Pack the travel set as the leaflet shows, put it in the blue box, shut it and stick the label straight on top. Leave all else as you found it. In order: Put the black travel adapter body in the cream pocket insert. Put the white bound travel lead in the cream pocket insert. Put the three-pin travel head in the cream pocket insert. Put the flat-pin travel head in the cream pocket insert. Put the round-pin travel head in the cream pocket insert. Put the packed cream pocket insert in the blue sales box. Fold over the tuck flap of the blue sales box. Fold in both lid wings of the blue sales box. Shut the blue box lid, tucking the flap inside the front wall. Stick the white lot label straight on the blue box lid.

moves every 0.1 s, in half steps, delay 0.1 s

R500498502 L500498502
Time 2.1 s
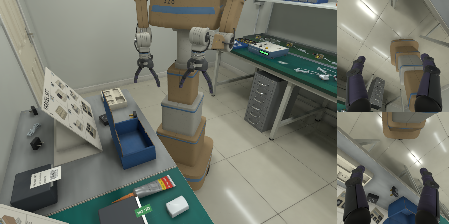C534 R464625511500600500593500462126t500426646i500574647e458576578 L527609464500600500407500538126t500575646i500426647e566570516

B502500501
B506498504
B512496508
B518495511
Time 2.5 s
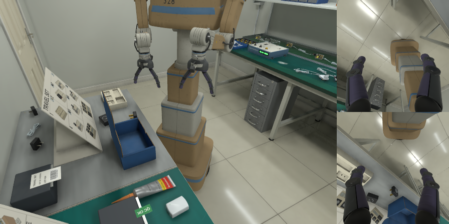C534 R464624508500600500593500463126t500426646i500574647e456576575 L527609462500600500407500537126t500575646i500426647e564570515

R498498500 B524494515
B530493519
L500496502 B534491522
B538490524
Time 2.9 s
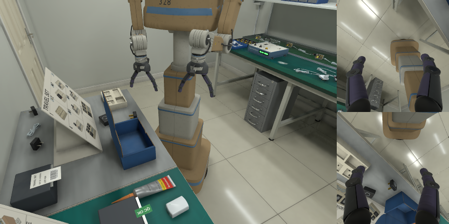C534 R460625495500600500595500468126t500426646i500574647e449576561 L526609452500600500405500532126t500575646i500426647e560570507

B542490526
B544489528
B545489529
B546489529
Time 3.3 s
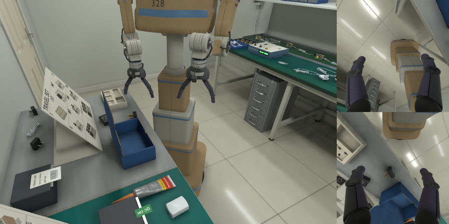C534 R456625475500600500597500476126t500426646i500574647e440576540 L525609437500600500403500524126t500575646i500426647e555570495

B545489528
B544489528
B541490526
B539490524
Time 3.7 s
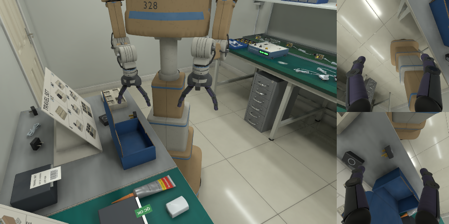C534 R453625454500600500599500484126t500426646i500574647e432576518 L525609422500600500401500516126t500575646i500426647e551570483

B535491522
B530492520
B525493516
B520495512
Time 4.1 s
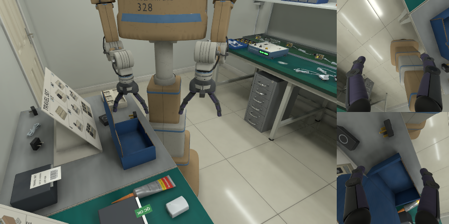C534 R452625439500600500599500490126t500426646i500574647e427576502 L526609412500600500401500510126t500575646i500426647e548570474

B514497509
B507498505
hold
hold
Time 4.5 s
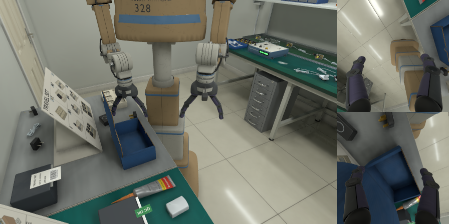C534 R452625435500600500600500492126t500426646i500574647e426576497 L527609409500600500400500508126t500575646i500426647e547570471

hold
hold
hold
R493500513496496498500t500512500i500488500
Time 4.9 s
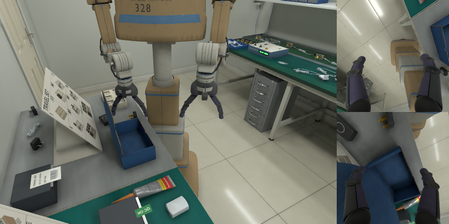C534 R452625435500600500600500492126t500426646i500574647e426576497 L527609409500600500400500508126t500575646i500426647e547570471

R485504530490490497500
R477508549483484496500t500511500i500489500
R469514562479478496500t500507499i500490499
R454522578473470495500t500506500i500489500
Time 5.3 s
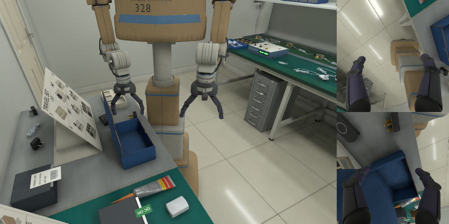C534 R448627443503599490600497503104t500439646i500560647e420578511 L527609409500600500400500508126t500575646i500426647e547570471

R443528585469464491500t500505500i500489500
R434526574469460491500t500506500i500488500
R424524561469458493500t500507500i500489500e540464624
R419522547473460495500t500508500i500489500e532476569
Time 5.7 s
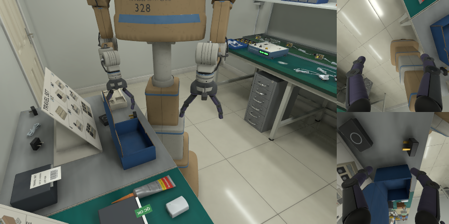C534 R434632458515594470594496533083t500447646i500546647e417574541 L526609409500600500400500508126t500575646i500426647e547570470

R420518537477462496500t500508500i500495500e466490524
R424514525483464496500t500508500i500496500e422494505
R427508512487468493500t500508500e411492494
R434502505489472493500t500498500i500496500e418490487
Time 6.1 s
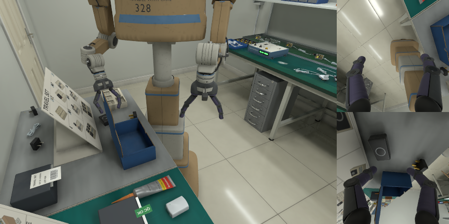C534 R418635463527589463582499557067t500457646i500540647e405571545 L526609409500600500400500508126t500575646i500426647e547570470

R450498502492478497500t500508499i500482497e438492485
R470496501496486498500t500501500i500497500e462496488
Rt500512499i500489498e481498492
Rt500500501i500509501
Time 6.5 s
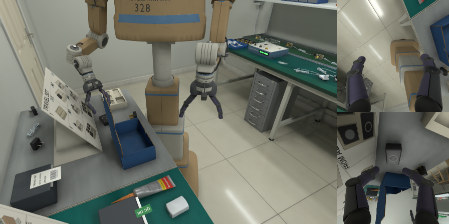C534 R411635463533587462576500565054t500461646i500531646e396570543 L526609409500600500400500508126t500575646i500426647e547570470

Rt500499500
R500498500t500496500
hold
Ri500502500
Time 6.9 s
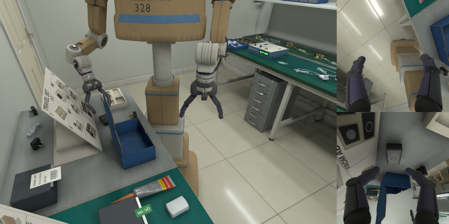C534 R411635463533587463576500565061t500460646i500538647e396570542 L526609409500600500400500508126t500575646i500426647e547570470

R504502502
R506512501
R510524499
R514534496498500500500
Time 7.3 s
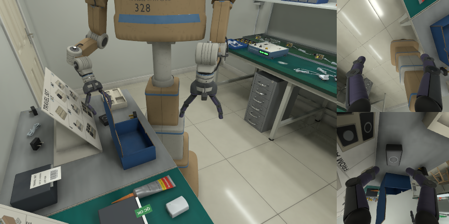C534 R411639463533587463576500565062t500460646i500539647e398571542 L526609409500600500400500508126t500575646i500426647e547570470

R511536495
R509534495
R508528497
R506518499
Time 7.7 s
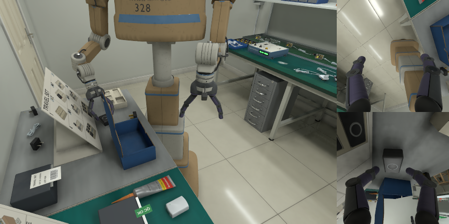C534 R413646462533586462576500566062t500460646i500539647e401572541 L526609409500600500400500508126t500575646i500426647e547570470

R502506500
R502500502
hold
R502498502
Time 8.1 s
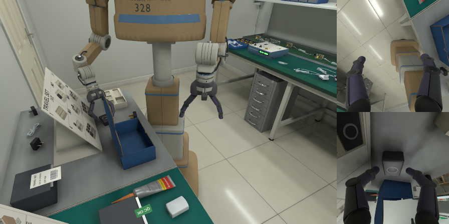C534 R414648461533586462576500565062t500460646i500539647e401572540 L526609409500600500400500508126t500575646i500426647e547570470

Rt500502500i500498500
Rt500505500i500495500
hold
Rt500505500i500495500
Rt500505500i500495500
Rt500505500i500495500
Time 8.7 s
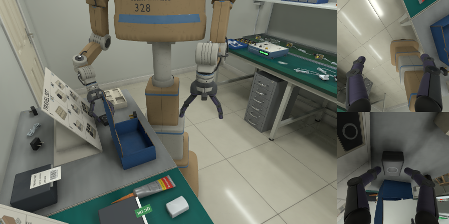C534 R414648461533586462576500565052t500466646i500534647e401572540 L526609409500600500400500508126t500575646i500426647e547570470

Rt500505500i500495500
Rt500505500i500495500
Rt500499500i500495500
Rt500501500i500499500
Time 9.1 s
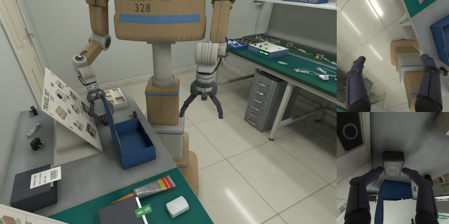C534 R414648461533586462576500565042t500470646i500528647e401572540 L526609409500600500400500508126t500575646i500426647e547570470

Rt500505499i500494499
Rt500509498i500489497
Rt500511497i500484495
hold
Rt500511498i500484496
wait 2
Rt500510497
hold
R502496502
R502494504
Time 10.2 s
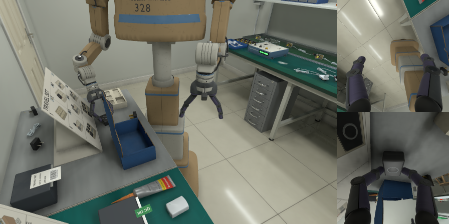C534 R414648461533587462576500565039t500472646i500527647e401572540 L526609409500600500400500508126t500575646i500426647e547570470

hold
R502496502
hold
hold
R502486500e506502497
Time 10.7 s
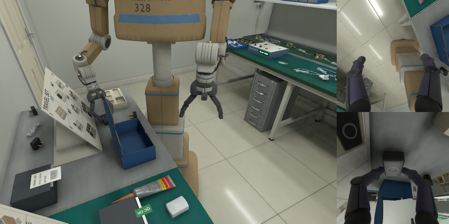C534 R414647461533587462576500565039t500472646i500527647e401572541 L526609409500600500400500508126t500575646i500426647e547570470

R502474498500502500500
R503464490502510500500
R504460483506516501500
R507456475508526501500
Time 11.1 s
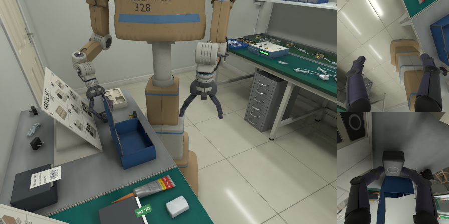C534 R414641459530587462580499560039t500472646i500527647e402573540 L526609409500600500400500508126t500575646i500426647e547570470

R507458473510534501500
R509464475512544499500
R510470481514550498500e546514477
R509476493514554498500e557512486
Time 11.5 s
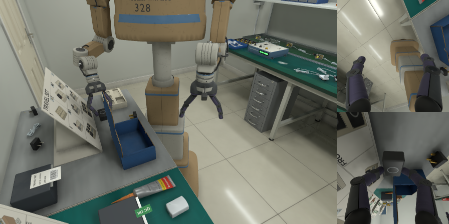C534 R415634454518591462595494532039t500472646i500527647e409575536 L526609409500600500400500508126t500575646i500426647e547570470

R509478505514556496500e558506496
R510478517513558494500e561500503
R511476523513558494500e552494512
R511476525513558494500e528492519
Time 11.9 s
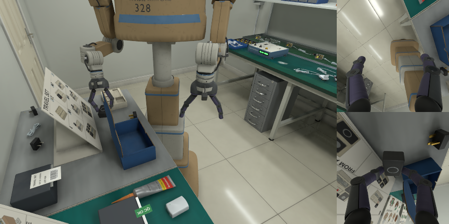C534 R416629456506594466599490489039t500472646i500527647e421575537 L526609409500600500400500508126t500575646i500426647e547570470

R511478527513556494500e500492520
R509478527513556494500e488498515
R509478525513558494500e494500505
R511476525513558494500e508502495
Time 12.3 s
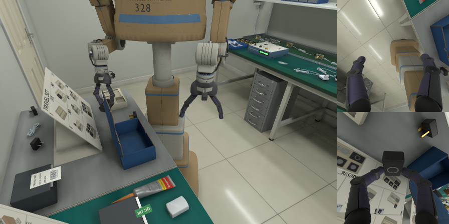C534 R418625462498597475585489448039t500472646i500527647e421574541 L526609409500600500400500508126t500575646i500426647e547570470

R511476525513558494500e515502492
R509482527512556497500e515502492
R509484529512558497500e511502493
R505490530512558497500
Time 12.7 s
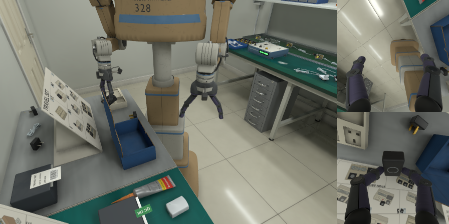C534 R420621467493599486555492417039t500472646i500527647e424574540 L527609409500600500400500508126t500575646i500426647e547570470

R502496534512558499500
R500504538510558501500
R498510540508558503500
R497514543509560505500
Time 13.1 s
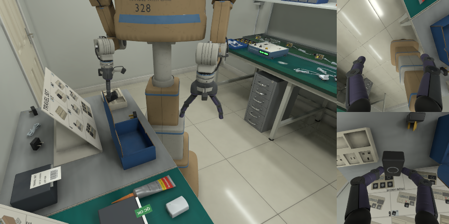C534 R420622475489599497515499401039t500472646i500527647e422574541 L527609409500600500400500508126t500575646i500426647e547570470

R497516545509560505500
R501516542509558505500
R501518544509558507500
R505518544507556509500
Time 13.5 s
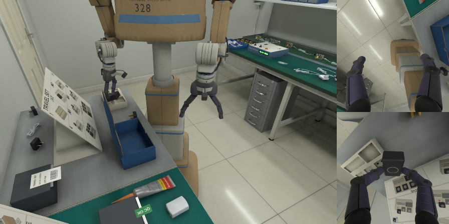C534 R420626485486598510471505404039t500472646i500527647e419573544 L526609409500600500400500508126t500575646i500426647e547570470

R509520543507556511500
R509520545508558513500
R513520545508558515500e498498504
R515520543508554513500
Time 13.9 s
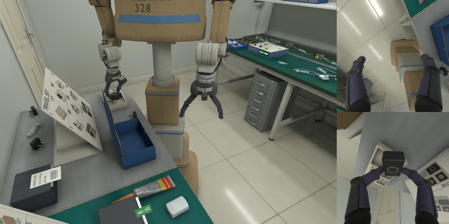C534 R422631494483596522434505425039t500472646i500527647e417572545 L526609409500600500400500508126t500575646i500426647e547570470

R515518541508552513500
R510516535507544511500
R509512529505534509500
R508508521503526506500
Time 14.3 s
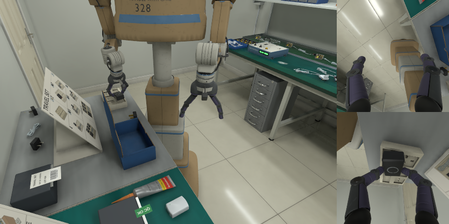C534 R424635502483593532413501451039t500472646i500527647e417572546 L526609409500600500400500508126t500575646i500426647e547570470

R504504514502516504500
R503502508500508502500
hold
hold
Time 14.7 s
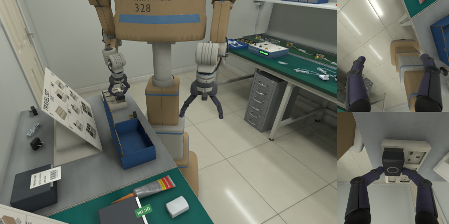C534 R425636503484593534409500458039t500472646i500527647e416571547 L526609409500600500400500508126t500575646i500426647e547570470

R500498502
R498500504
R498502504
R499504506
R499506506498502500500
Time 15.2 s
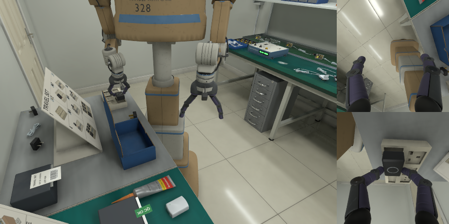C534 R424637504484593534409500458039t500472646i500527647e416571547 L526609409500600500400500508126t500575646i500426647e547570470

R499508506
R498506504
R498504504
R500502504
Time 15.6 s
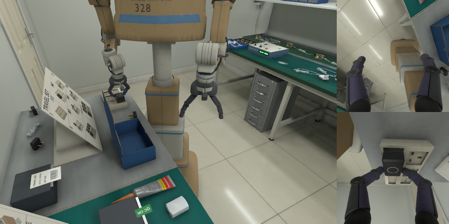C534 R424639505484593534409500458039t500472646i500527647e414571547 L526609409500600500400500508126t500575646i500426647e547570470

R500502504
R498502504
R500504504
R500506502
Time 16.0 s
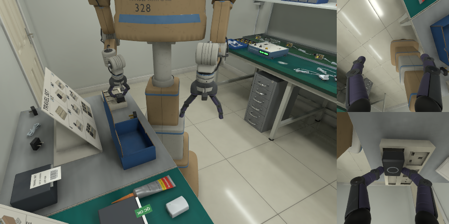C534 R424640505484593534409500458039t500472646i500527647e414571547 L526609409500600500400500508126t500575646i500426647e547570470

R502508500
R502508500
R500506500
R500504500
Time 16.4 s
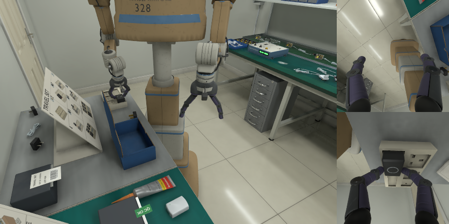C534 R424642505484593534409500458039t500472646i500527647e413571546 L526609409500600500400500508126t500575646i500426647e547570470

hold
hold
hold
Rt500505499i500492498
Rt500500501i500499500
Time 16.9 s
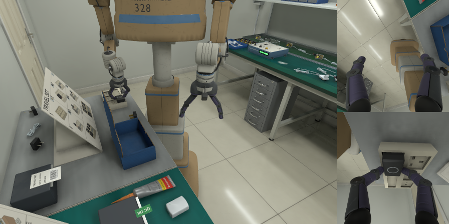C534 R424642505484593533409500458039t500472646i500527647e413571546 L526609409500600500400500508126t500575646i500426647e547570470

Rt500498500i500502500
Rt500496500i500504500
Rt500496499i500504500
Rt500497500i500504500
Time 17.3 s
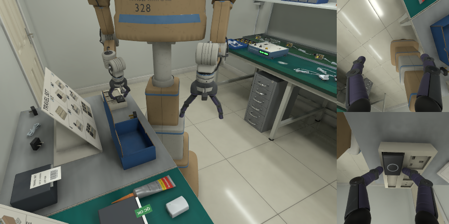C534 R424642505484593534409500458046t500468646i500531647e413571546 L526609409500600500400500508126t500575646i500426647e547570470

hold
hold
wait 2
R500494502
R500484502
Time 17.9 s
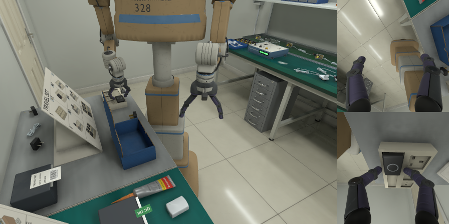C534 R424642505484593533409500458050t500466646i500533647e413571546 L526609409500600500400500508126t500575646i500426647e547570470

R500468502
R500454502
R502452502
R502464504
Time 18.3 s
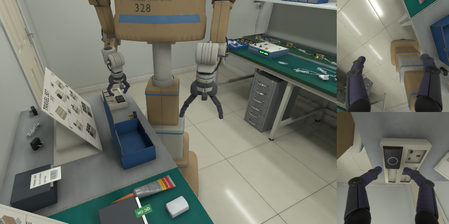C534 R424634505485593533409500459050t500466646i500533647e416570549 L526609409500600500400500508126t500575646i500426647e547570470

R500478502
R500488502
hold
hold
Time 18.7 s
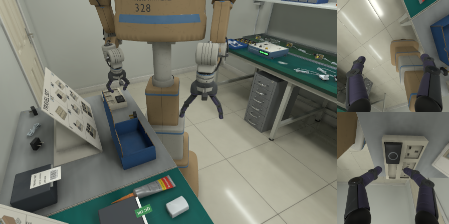C534 R424631505484593533409500458050t500466646i500533647e417570550 L526609409500600500400500508126t500575646i500426647e547570470

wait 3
R500500500
hold
hold
R500498502
hold
R498498502t500505500i500495500
R488494503498498500500
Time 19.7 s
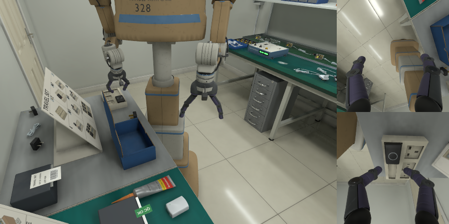C534 R424631505484593534409500458050t500466646i500533647e417570549 L526609409500600500400500508126t500575646i500426647e547570470

R475490507t500506500i500495500e502492514
R455484511496498502500t500506500i500495500e496488523
R437478511492496505500t500502500i500498500e489482529
R417470513491494505500t500505499i500493499e484476538
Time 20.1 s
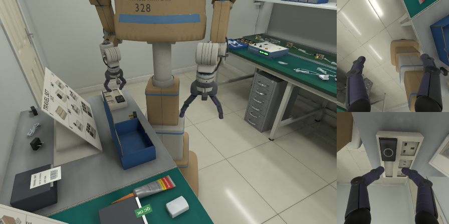C534 R416629506483594531410498457037t500474646i500527647e416567554 L527609409500600500400500508126t500575646i500426647e547570470

R399464517491494505500t500501500i500497500
R387462519489494507500t500505499i500495499
R383460519487494508500t500499500i500500501
R383460519487492508500t500499500i500501500
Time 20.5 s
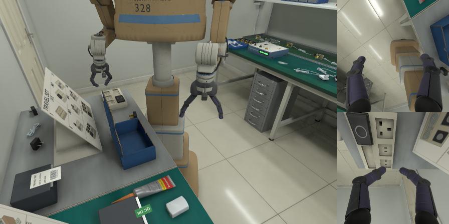C534 R394622509479595523412492454029t500477646i500523646e417561563 L526609409500600500400500508126t500575646i500426647e547570470

R381460519487492510500
R380462526489494509500 L502498502
R377462532491496509500
R376464540491498507500
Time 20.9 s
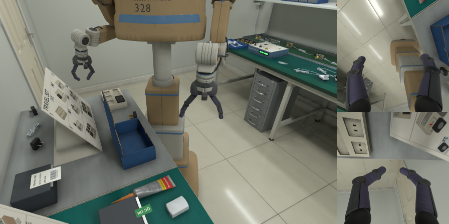C534 R369614513475596513414484451032t500475646i500524646e427566555 L527609409500600500400500508126t500575646i500426647e547570470

R380468544493500507500
R385472547492500505500
R385472549492502503500
R387472547494502503500
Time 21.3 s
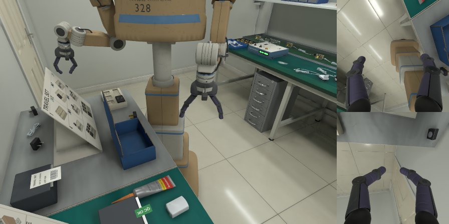C534 R343608522473596505415478452032t500475646i500524646e414575537 L526609409500600500400500508126t500575646i500426647e547570470

R386472545494502503500
R391480534492502501500
R401492517492504501500
R409508496492506499500
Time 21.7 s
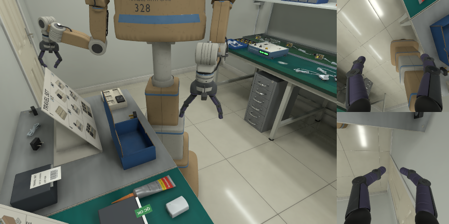C534 R319604530472596500414475455032t500475646i500524646e392573527 L526609409500600500400500508126t500575646i500426647e547570470

R421526475492508497500
R432546449490510497500
R444558432490510497500
R460564416489512495500
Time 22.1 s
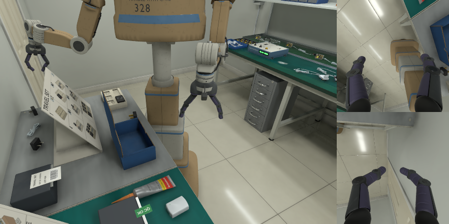C534 R303612523475597494411475462032t500475646i500524646e379568514 L526609409500600500400500508126t500575646i500426647e547570470

R478560408489516493500
R497554402487518491500
R513546400487518489500
R530536394487520487500
